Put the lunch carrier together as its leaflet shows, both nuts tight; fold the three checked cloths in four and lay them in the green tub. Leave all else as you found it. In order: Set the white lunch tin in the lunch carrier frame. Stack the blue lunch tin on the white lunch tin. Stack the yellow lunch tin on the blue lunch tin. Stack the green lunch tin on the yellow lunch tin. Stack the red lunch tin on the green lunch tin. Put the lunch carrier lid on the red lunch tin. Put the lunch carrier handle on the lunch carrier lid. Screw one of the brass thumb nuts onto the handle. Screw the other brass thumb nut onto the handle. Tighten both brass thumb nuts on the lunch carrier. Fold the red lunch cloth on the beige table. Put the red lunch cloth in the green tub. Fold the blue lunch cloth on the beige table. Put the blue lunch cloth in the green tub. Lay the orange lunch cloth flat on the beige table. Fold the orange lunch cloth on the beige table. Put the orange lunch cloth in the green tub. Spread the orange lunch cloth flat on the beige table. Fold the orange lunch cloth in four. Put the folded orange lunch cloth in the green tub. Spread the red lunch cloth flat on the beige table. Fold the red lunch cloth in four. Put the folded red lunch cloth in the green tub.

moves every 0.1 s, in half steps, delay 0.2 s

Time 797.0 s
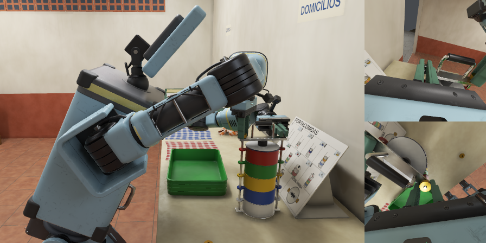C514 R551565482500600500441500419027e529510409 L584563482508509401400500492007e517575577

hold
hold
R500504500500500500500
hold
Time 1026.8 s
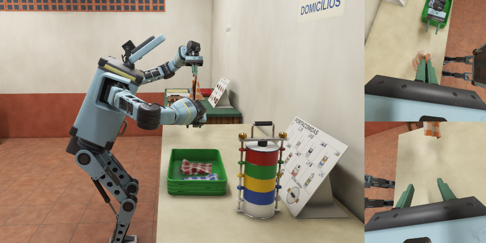C514 R513601642494564576600500508060e462563546 L515537708504582443400500492003e466535783

hold
hold
hold
hold
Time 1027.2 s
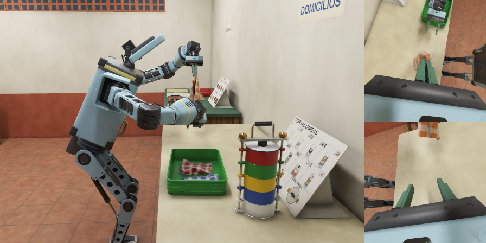C514 R513601642494564576600500508060e462563546 L515537708504582443400500492003e466535783

hold
hold
hold
hold
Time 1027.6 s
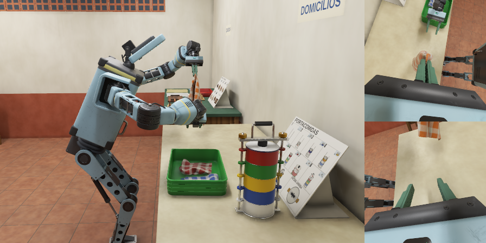C514 R513601642494564576600500508060e462563546 L515537708504582443400500492003e466535783

hold
hold
hold
hold
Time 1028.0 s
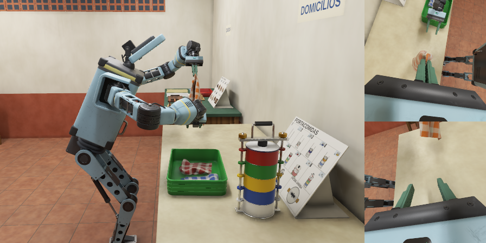C514 R513601642494564576600500508060e462563546 L515537708504582443400500492003e466535783

hold
hold
hold
hold
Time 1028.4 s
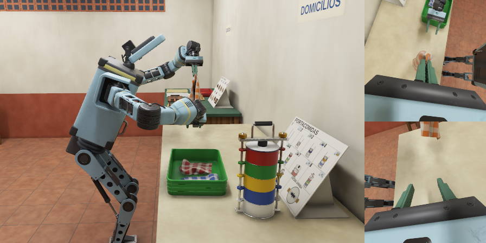C514 R513601642494564576600500508060e462563546 L515537708504582443400500492003e466535783

hold
hold
hold
hold
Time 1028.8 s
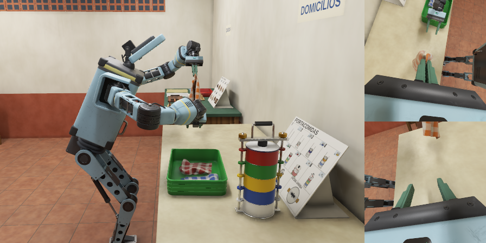C514 R513601642494564576600500508060e462563546 L515537708504582443400500492003e466535783

hold
hold
hold
hold
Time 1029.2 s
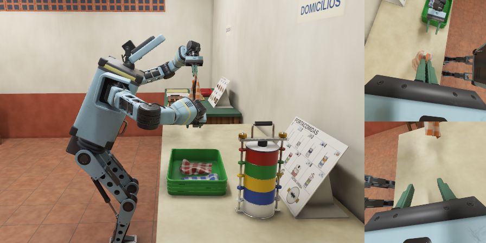C514 R513601642494564576600500508060e462563546 L515537708504582443400500492003e466535783

hold
hold
hold
hold
hold
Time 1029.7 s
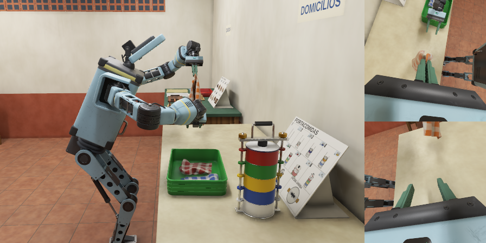C514 R513601642494564576600500508060e462563546 L515537708504582443400500492003e466535783

hold
hold
hold
hold
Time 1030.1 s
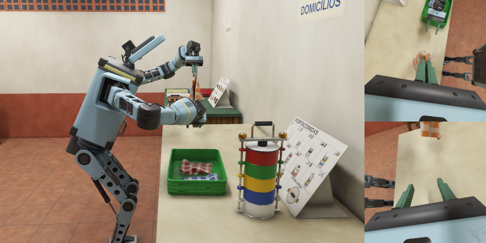C514 R513601642494564576600500508060e462563546 L515537708504582443400500492003e466535783

hold
hold
hold
hold
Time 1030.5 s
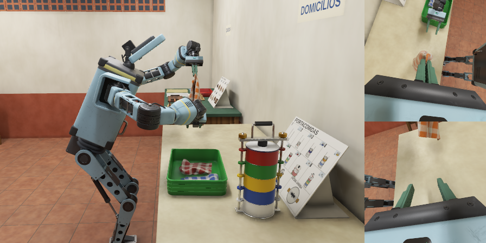C514 R513601642494564576600500508060e462563546 L515537708504582443400500492003e466535783

hold
hold
hold
hold
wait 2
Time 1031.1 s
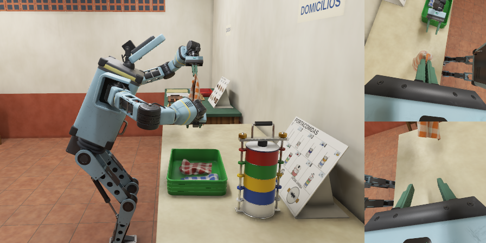C514 R513601642494564576600500508060e462563546 L515537708504582443400500492003e466535783

hold
hold
hold
hold
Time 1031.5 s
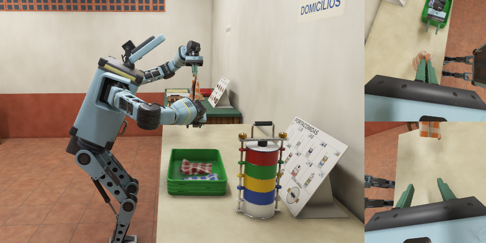C514 R513601642494564576600500508060e462563546 L515537708504582443400500492003e466535783

hold
hold
hold
hold
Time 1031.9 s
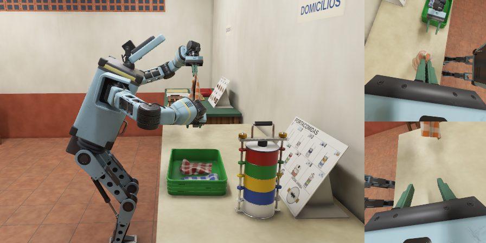C514 R513601642494564576600500508060e462563546 L515537708504582443400500492003e466535783

hold
hold
hold
hold
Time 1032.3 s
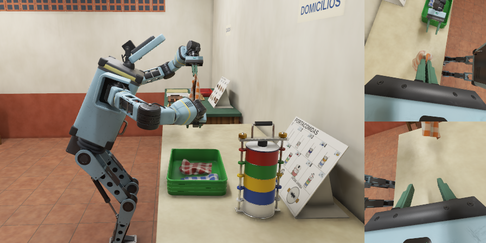C514 R513601642494564576600500508060e462563546 L515537708504582443400500492003e466535783

hold
R500498504500502500500 L500500500500498500500
R499496508500504500503 L500500500500496500500
R498494516502508500500 L500500500500490500500
R498494522502512500500 L500500498500486500500
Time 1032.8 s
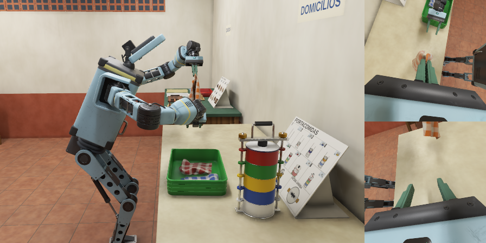C514 R513601643495564576600500506063e463563546 L515537708505582443400500491003e466535783

R497492528502514498500e502492500 L502500498500482500500
R497488530502516498500e504488500 L502500500500478498500
R497486532504518498500e504488500 L500498500500478500500e486490515
R497488532504518498500e506496505 L500498500500478500500
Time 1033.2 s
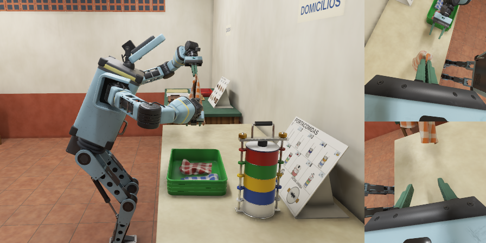C514 R512599649504563578600499496063e463562546 L516538707513582444403500477003e464534785

R497488532502518500500e509494507 L500498500500478500500
R497490532502518500500 L500500500500478500500
R497490532504518498500 L500502498500480500500
R497488532504516498500 L500500498500478500500
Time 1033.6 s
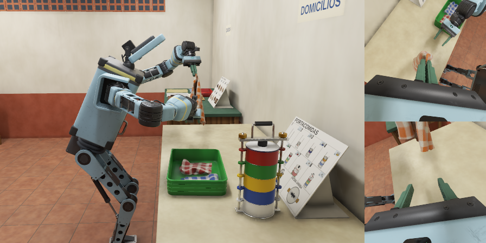C514 R512597655513561578599499484063e464561547 L516537707521582447407500463003e462533787

R497488530502516500500 L502500500500478500500
R497488532502518500500 L502500500500478500500
R497488532502518498500 L500500502500478500500
R497488532504518498500 L500500502500478500500
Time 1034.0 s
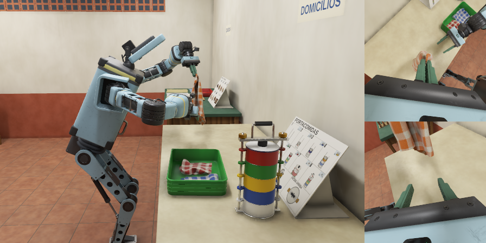C514 R511594662524560577596499471063e467560549 L516537707529582451414500449003e461531788

R495488532504518500500 L500500500500478500500
R495490530502518500500 L500500498500478500500
R497490530502518498500 L500498500500478500500
R497488532504518498500e525512531 L498498500500478500500
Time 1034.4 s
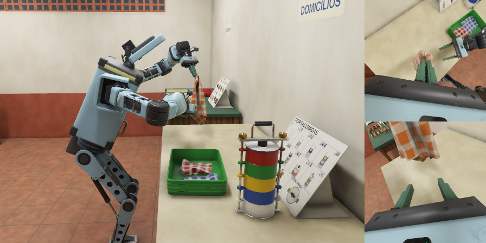C514 R510592670536558574590499457063e473562555 L516538707538582457425500433003e460529789

R497488530504518498500 L498500500500478500500
R497488530502518500500 L500500500500478500500
R497490530502518500500 L500500502500478500500
R497488530504516498500 L500500502500478500500e494486501
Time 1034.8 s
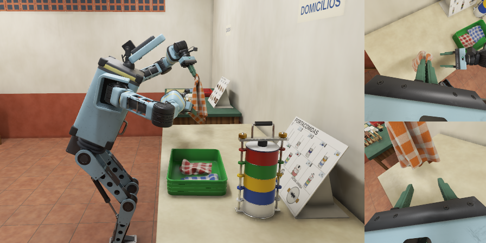C514 R510589675545555570584499446063e477565560 L516537707544582463436500423003e460527788

R497490526502516498500 L500500502500478500500
R498492522502514500500 L500498500500478500500
R498494516502510500500 L498502500500482500500
R499496510 L498500500500484498500
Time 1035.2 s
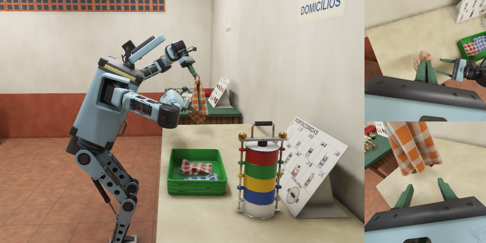C514 R509587682554554565576500436063e483569571 L516537708550582472452500412003e459524787

R499498506500502498500 L498498500500488500500
L500500500500494500500
hold
hold
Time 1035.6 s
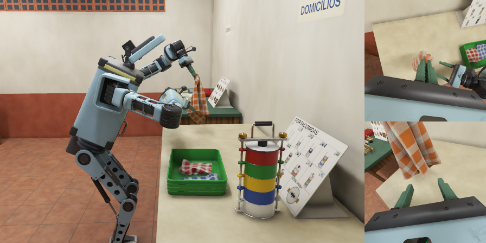C514 R509586683557553563575500434063e484570573 L515537708553582477459500409003e460522786

hold
hold
hold
hold
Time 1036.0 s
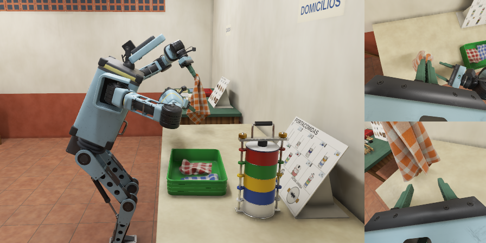C514 R509586683556553563575500434063e484570573 L515537708553582477459500409003e460522786

hold
L500500500500498500500
hold
hold
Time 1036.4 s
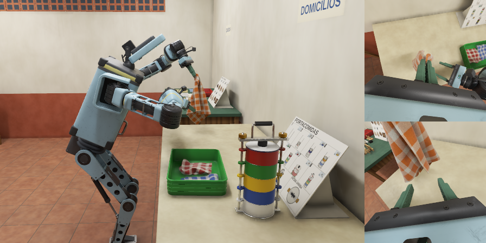C514 R509586683556553563575500434063e484570573 L515538708553582477460500409003e460522786

hold
hold
hold
hold
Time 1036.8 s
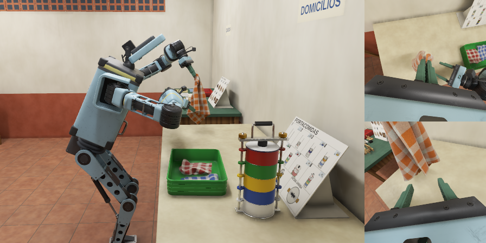C514 R509586683556553563575500434063e484570573 L515538708553582477460500408003e460522786

hold
hold
hold
hold
